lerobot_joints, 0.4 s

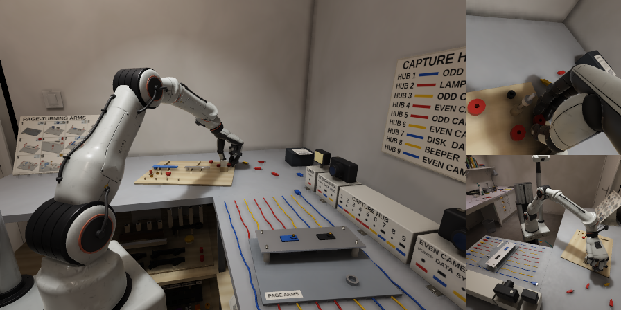R joints -23 34 75 -43 51 38, 773 245 33, -1 0 -100, 98 -20 -1, 16, tips 21 47 176, 33 84 178, 9 84 178, -14 58 83, -30 58 75. Torso joints 333. Base. Camera -17 -500 380, 71 65 -27, 67 -74 0
{"j1.pos": -23.3, "j2.pos": 34.1, "j3.pos": 75.0, "j4.pos": -42.9, "j5.pos": 51.0, "j6.pos": 38.1, "grip.pos": 12, "thumb_x.pos": 21.4, "thumb_y.pos": 46.9, "thumb_z.pos": 176.2, "index_x.pos": 33.5, "index_y.pos": 83.8, "index_z.pos": 178.3, "middle_x.pos": 9.0, "middle_y.pos": 84.4, "middle_z.pos": 177.6, "ring_x.pos": -13.7, "ring_y.pos": 58.2, "ring_z.pos": 82.9, "little_x.pos": -30.4, "little_y.pos": 58.3, "little_z.pos": 75.2, "t1.pos": 332.8, "forward.pos": 0.0, "left.pos": 0.0, "turn_left.pos": 0.0}

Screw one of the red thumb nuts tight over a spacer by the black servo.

{"j1.pos": -21.8, "j2.pos": 28.6, "j3.pos": 74.8, "j4.pos": -41.6, "j5.pos": 56.3, "j6.pos": 32.1, "grip.pos": 1, "thumb_x.pos": 22.4, "thumb_y.pos": 57.5, "thumb_z.pos": 173.2, "index_x.pos": 32.5, "index_y.pos": 78.4, "index_z.pos": 176.6, "middle_x.pos": 9.0, "middle_y.pos": 79.4, "middle_z.pos": 175.6, "ring_x.pos": -14.3, "ring_y.pos": 60.6, "ring_z.pos": 79.3, "little_x.pos": -30.4, "little_y.pos": 59.0, "little_z.pos": 73.2, "t1.pos": 332.8, "forward.pos": 0.0, "left.pos": 0.0, "turn_left.pos": 0.0}
